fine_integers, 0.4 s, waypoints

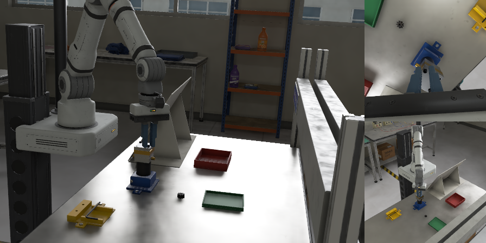R 440 -321 949, 0 0 -100, -79 -62 0, 14. Base. Camera 761 -1538 1349, -17 95 -25, 98 19 5
43962,-32135,94915,28230,-13732,93,1376,0,0,0

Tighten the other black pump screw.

43938,-32068,94889,28209,-13779,94,186,0,-1,0
